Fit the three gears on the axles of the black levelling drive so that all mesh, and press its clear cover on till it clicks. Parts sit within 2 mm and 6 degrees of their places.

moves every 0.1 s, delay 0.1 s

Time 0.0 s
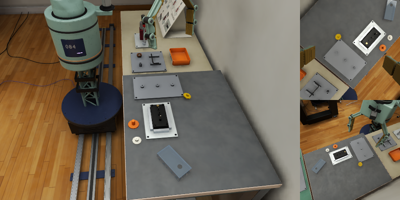C545 R523604431509598480425493434176e446449509

hold
B496500500
B486500500
B472500500
B459500500
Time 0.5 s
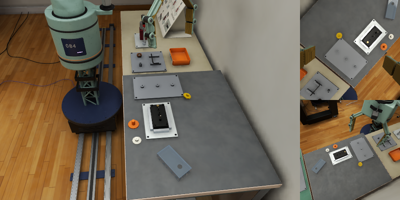C545 R523604434509598481425494434176e445449511

B449500500
B444500501
B444500501
B447500500
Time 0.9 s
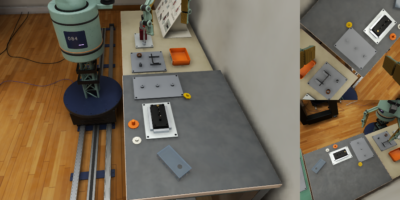C545 R520604460509598480425493434176e442449538

B454500500
B463500500
B476500500
B490500500
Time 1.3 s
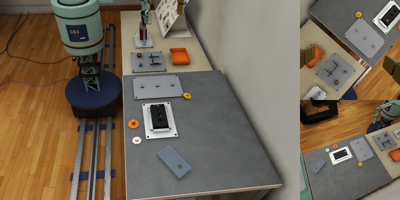C545 R518604477509597479425493434176e440449555

hold
hold
hold
hold
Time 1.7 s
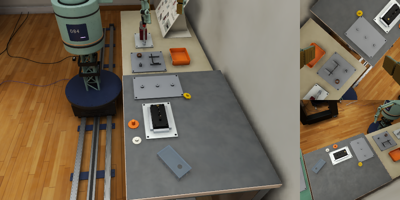C545 R518604477509598480425493434176e440449555

hold
R498502491499501500460
R496504480498502499460
R493507467497503498460
R490509458495504497460
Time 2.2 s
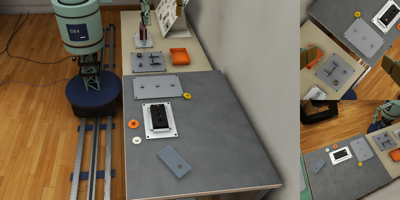C545 R517605471509597478424493436156e440450551

R488511453493505496460
R488511450491506495460
R488511450489507495460
R488512451489508495469
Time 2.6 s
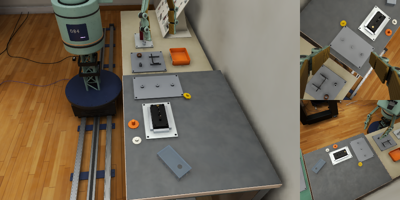C545 R512610450513594469418492443098e440454541

R490512457489507495500
R490509462489507496500
R492508468490506496500
R494508471492505496500
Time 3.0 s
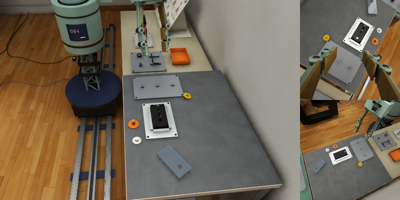C545 R508615434515589457413491452074e440457535

R494507473493505497500
R495506476493505497500
R495506477493505497500
R495505477493504497500
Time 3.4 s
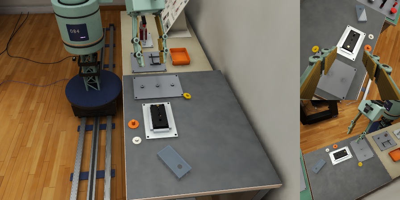C545 R504619421516583447409492460074e442462528

R496507477493504498500
R496507477494504498500
R496508476493505497500
R494511473493505496500
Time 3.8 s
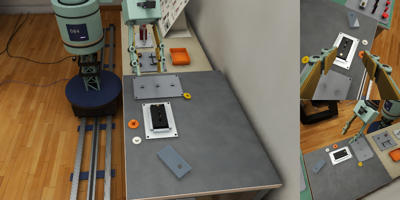C545 R502622411515578440406492466074e444467522

R495513469492505496500
R492516462491507496500
R492521456489508495500
R491525455489507495500
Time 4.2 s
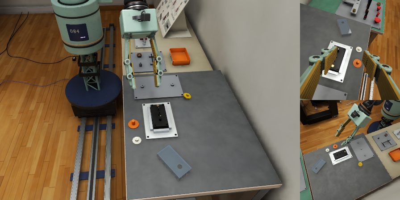C545 R499629396513571431403495476074e447477511

R491526456490506495500
R491526458491506495500
R492526462492505496500
R494521472494503498500
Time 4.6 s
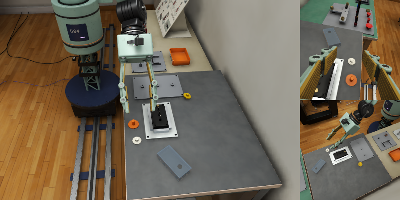C545 R495639379511563423401499485074e450489500

R496514481495502499500
R499507492497501499500
R501502498
hold
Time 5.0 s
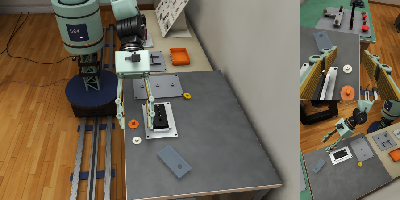C545 R493646370510558419401500488074e451498493

hold
hold
R500501500500500500460
R500509499500500500460
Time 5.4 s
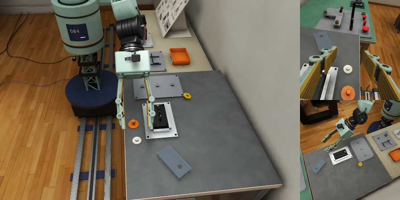C545 R493646370510557419401500488074e451498493

R499519499500500500460
R499529499500500500460
R499533499500500500466
R500527500
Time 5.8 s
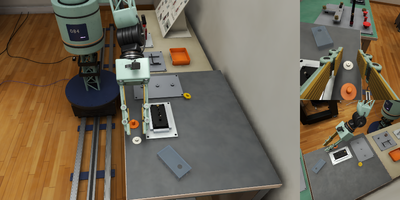C545 R493657369509558419401500488033e454506488

R500517500
R499508501
R500505500
R500502500
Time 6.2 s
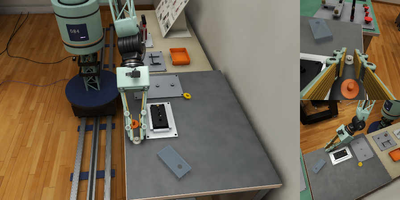C545 R493663369509558419401500488022e455510486

hold
R500500500500500500478
hold
hold
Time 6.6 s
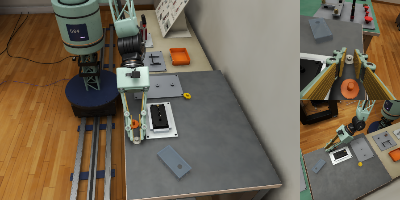C545 R493663369510558419401500488014e455510486

hold
hold
hold
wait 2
R500492501
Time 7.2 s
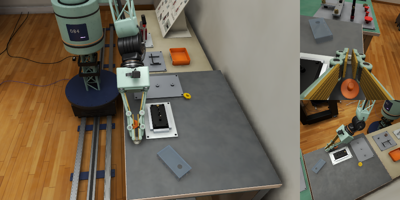C545 R493663369510558419401500488009e455510486

R500482501500499500500
R502470504500498500500
R505462509501498500500
R511460518501497500500
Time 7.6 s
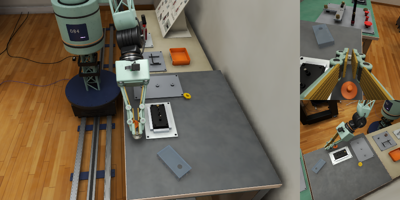C545 R494651371512557419401500486009e452501491

R517464526500496500500
R523474533500496500500
R526483539500496500500
R527493542500496500500
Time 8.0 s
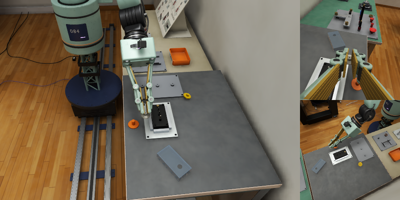C545 R503638386517557420402500480009e454488503

R526501539500497500500
R521505531500498500500
R514507521
R507505510
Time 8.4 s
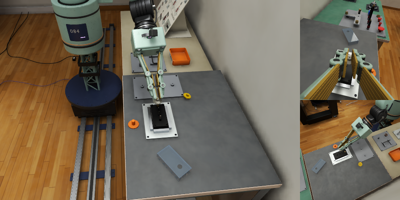C545 R511639399519557420403500477009e459487509

R502503503501499500500
hold
hold
hold
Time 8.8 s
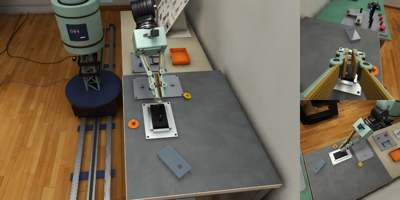C545 R512640400520557421403500476009e460487510

hold
R501508500
R501515500
R501519500
R500517500499500500500
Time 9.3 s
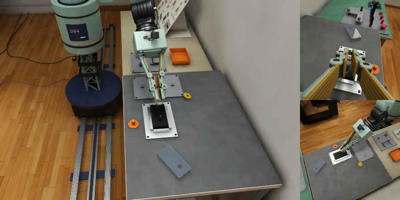C545 R512643400520558421403500476009e462489508

R499515500
R500512500
R500509501
R500509500
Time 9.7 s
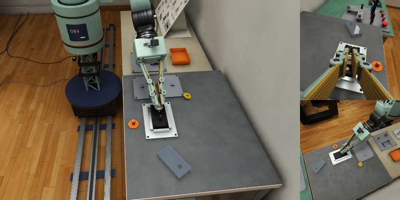C545 R512650400520557420403500476009e465495505

R500511500
R500510499
hold
hold
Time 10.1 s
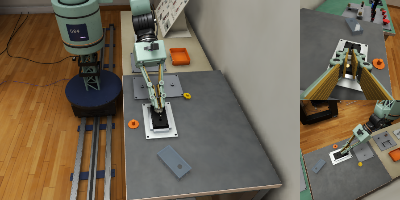C545 R512654400520557420403500476009e466497503

R500500500501500501500
hold
hold
R500501500499500499511
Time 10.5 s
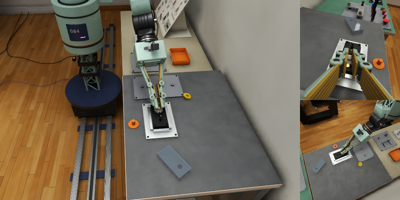C545 R512654400519558421403499476009e466497504

hold
hold
R500500500
hold
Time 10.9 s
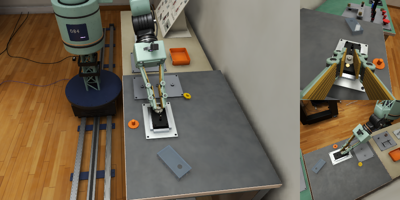C545 R512654400520557420403500476020e466497503

hold
R500492501
R503485502501499501529
R512482510501497503500
R522487518501494505500
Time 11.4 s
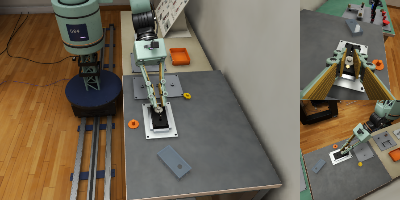C545 R513649401520557421403499475020e465493507

R533492526500490507500
R539496531501487509500
R541502533501486510500
R540504532501485510500
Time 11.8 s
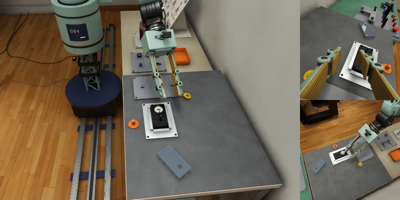C545 R526647411525560424408490462049e469490513

R539506531501486509500
R537508529502488508500
R530509523502491505500
R519508516501494503500
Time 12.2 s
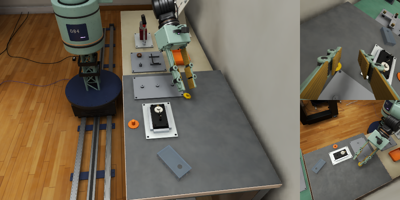C545 R543649425530565430420477445049e476490521

R509504508
hold
hold
hold
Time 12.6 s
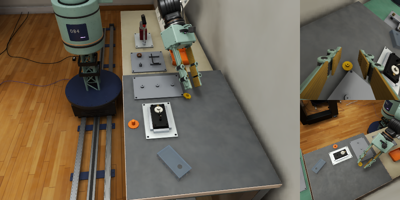C545 R548651429531566432423475441049e479491523

hold
hold
R500500499
hold
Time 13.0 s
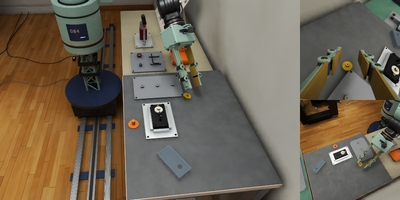C545 R548651429532566432423476441049e479491523

R500500499
hold
hold
R498510500500500500472
R497519500
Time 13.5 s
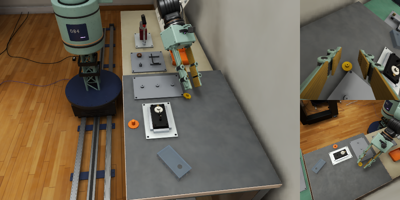C545 R548653429532567432423476441049e479492522

R496522499
R495518500
R496513500
R498508500501500500500
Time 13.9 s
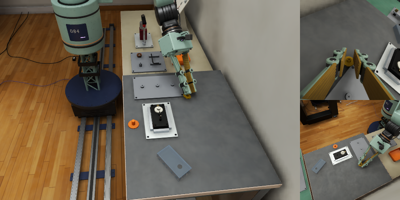C545 R546661428532566432423476441021e482498519

R498503500
R499501500
hold
R500500500500500500478
hold
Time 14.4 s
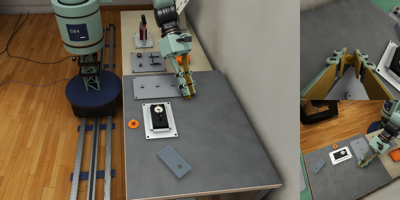C545 R546662428532567433423476441021e482498518

hold
hold
hold
hold
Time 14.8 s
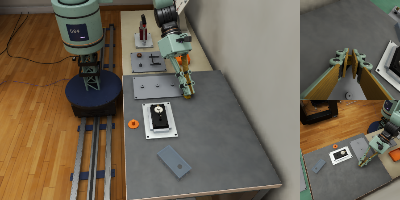C545 R546662428532567433423476441009e481498518

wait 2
R500492500
R499482499500501499500
R496470497500504498500
R492464492500507497500
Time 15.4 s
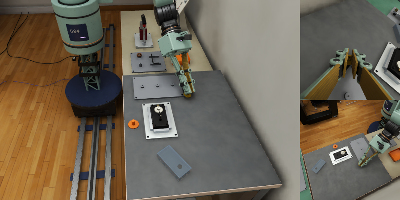C545 R545656428532566432422477442009e479493521

R485463484499510495500
R478466477499513493500
R472473470498515492500
R467480466498516492500
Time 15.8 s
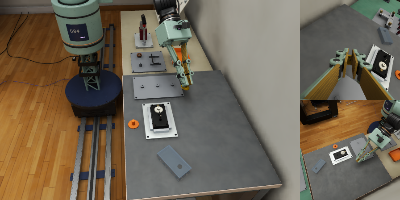C545 R538641420526563427412485455009e471485522

R465487463498516492500
R465493463498515493500
R466499463497514494500
R468504466497512495500
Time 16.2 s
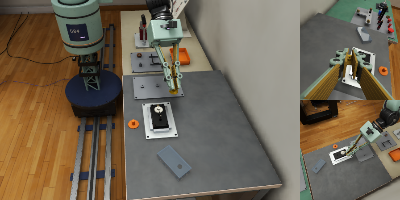C545 R523636404517560422403496476009e465485515

R476506474498508496500
R484506483499505498500
R492504492
hold
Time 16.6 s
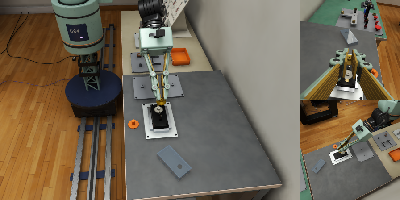C545 R513638395512558420401500486009e463488510

R500500500
hold
hold
hold
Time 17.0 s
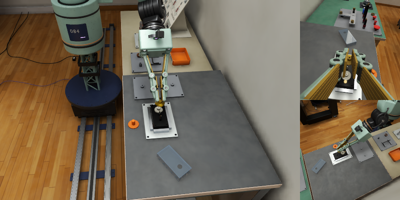C545 R513638394511558419401500486009e463489510

R500508500499500500500
R501517500499500499500
R501521500498499499500
R500519501
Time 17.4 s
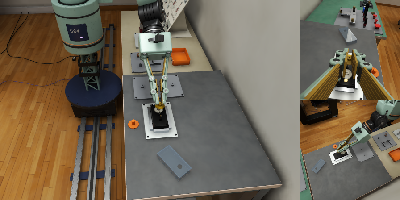C545 R513644394512557418401500486009e465493507

R500515501
R500513500
R500510500
R500508500
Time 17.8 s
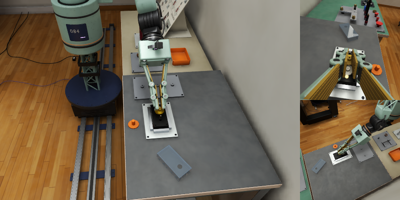C545 R513650394512556418401500486009e467497505

R500508500
R500508500
R500505500
hold
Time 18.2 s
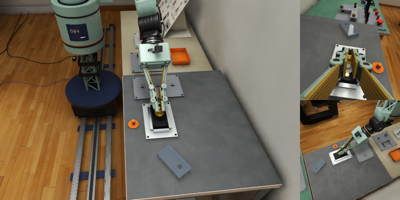C545 R513653394512556418401501486009e468499504

hold
R500501500500500500511
hold
hold
hold
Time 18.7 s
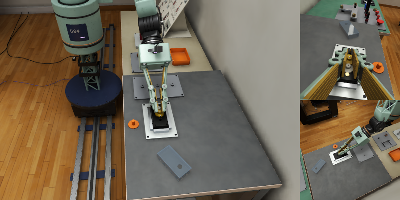C545 R513653394512556418401501485019e468500504

hold
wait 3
R500494500
R499487499501500500530
R492480497
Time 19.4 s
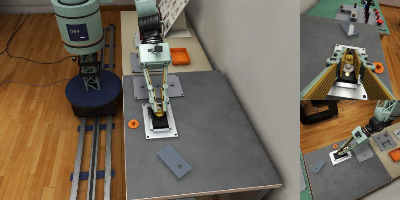C545 R513652394512556418401501486020e468499504

R483480495502501500500
R470488492504501501500
R461499489505501501500
R459508488505501501500
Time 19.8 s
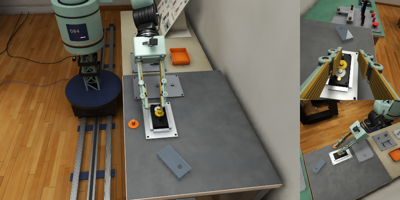C545 R504645392511559420401500487050e458491504

R464514490505501501500
R474515493
R483512495502501500500
R492507498
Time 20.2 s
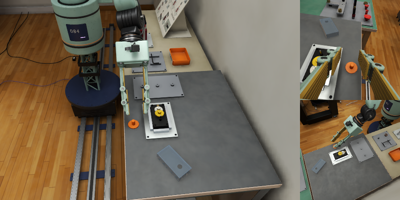C545 R490649388510563423401500487050e452491499

hold
hold
hold
R500509500500500501474
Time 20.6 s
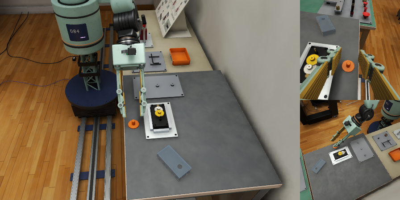C545 R488651387510564424401501488050e451492497

R500519500
R500523500500500500500
R500519501
R500512500
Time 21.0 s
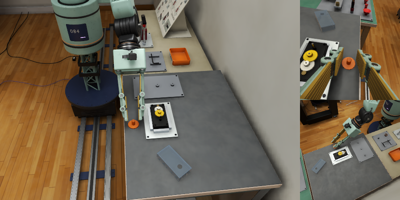C545 R488659387509564424401500488025e453498494

R500508500
hold
R500501500
hold
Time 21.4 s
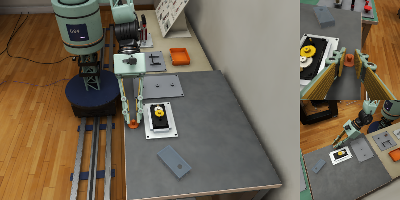C545 R488662388509564424401500488024e454500493

R500500500500500500476
hold
hold
hold
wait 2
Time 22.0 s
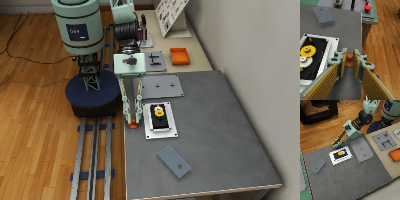C545 R488661388509564424401500488013e454500493

hold
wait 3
R500492500
R501482500
R504469500501499500500
